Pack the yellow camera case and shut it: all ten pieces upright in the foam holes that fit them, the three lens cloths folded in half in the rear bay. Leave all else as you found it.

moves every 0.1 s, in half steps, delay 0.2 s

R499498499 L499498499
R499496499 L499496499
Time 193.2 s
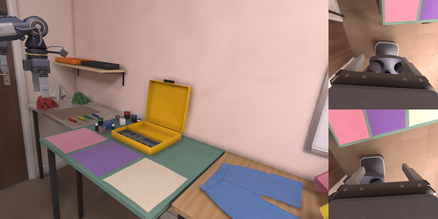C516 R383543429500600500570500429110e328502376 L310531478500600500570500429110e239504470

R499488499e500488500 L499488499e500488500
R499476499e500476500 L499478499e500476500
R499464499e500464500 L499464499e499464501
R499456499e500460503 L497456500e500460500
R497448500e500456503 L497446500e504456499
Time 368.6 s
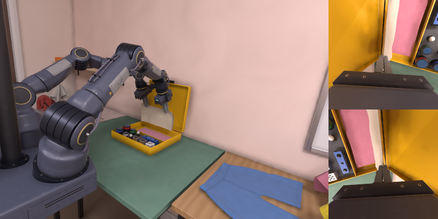C516 R507581531524591532555460573002e464507442 L475581555524591533444541428002e391515504

R511506514503500497500 L511506514
R507504507 L506502508
R501500501
R501498499500500500500 L499500499
hold
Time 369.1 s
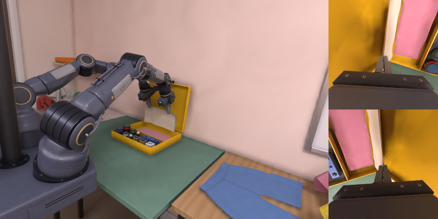C516 R511584535525591534555458572002e466512445 L479583560525591534445542428002e395519504

hold
hold
hold
hold
hold
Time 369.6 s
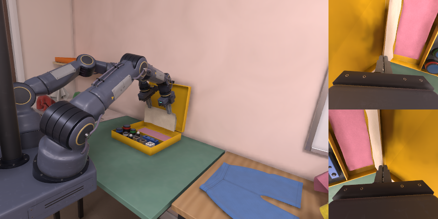C516 R511584535525591534555458572002e466512445 L479584560525591534445542428002e395519504

hold
hold
hold
R499500499 L499500499
R500504500 L500504500
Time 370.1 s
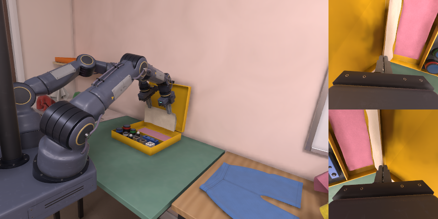C516 R511584535525591534555458572002e466512445 L479584560525591534445542428002e395519504

R503510500 L501510501
R504516501 L501516501500502500500
R504522501 L503520503499502499500
R503526503 L503526503
R503528503 L503530503
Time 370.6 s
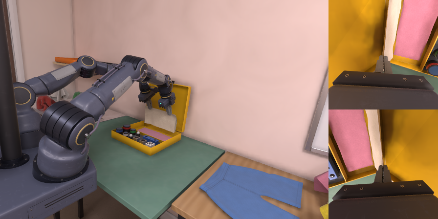C516 R512587536525591534555458572002e467515446 L480587561525591534445542428002e396522505

R503532500 L500532500
R497530494 L497530494e499518507
R493528487 L491528489e492510509
R487522482 L486522483e486498509
R483516478 L481516479
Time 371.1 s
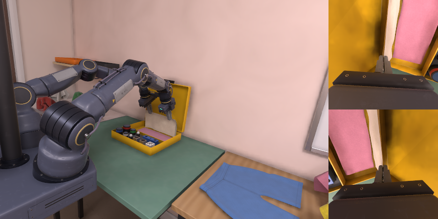C516 R512595536525591534555458572002e467517447 L480595560526591533445542428002e396525506

R480514475e486480497 L480514475
R480516475 L480516475
R483516475 L481516476
R483516475 L481518476
R483516475 L483516478
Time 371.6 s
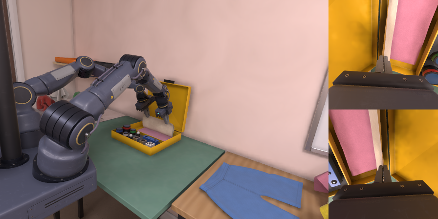C516 R507600530525591534555458572002e465512446 L476600555526591534445542428002e391521507

R481518476 L481518476
R483520478 L483518478
R483520478 L483520478
R484520479 L483520478
R484520479 L483520478
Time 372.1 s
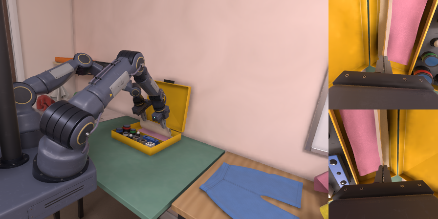C516 R503605525525591534555458572002e463508445 L471605549526591534445542428002e389518507

R486522478 L484520479
R486520478 L484520479
R484520479 L484520479
R484520479 L484522479
R486522480 L484522482
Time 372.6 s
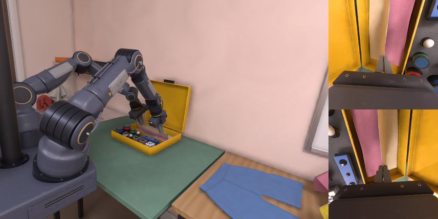C516 R499611520525591534555458572002e461507444 L468611544526591534445542428002e388516506

R486522480 L486522480
R489518483 L487518485
R490514485 L489514486
R493508490 L493508490
R496504493 L494504494
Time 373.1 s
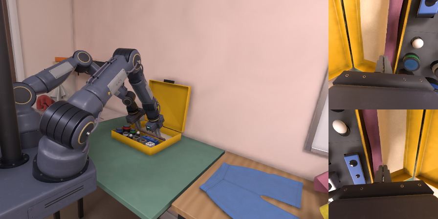C516 R496616516525591534555458572002e459507445 L465616540526591534445542428002e389515506

R499502496
hold
L499498499
hold
R499498499500500500511 L499498499500500500511
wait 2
R500498497
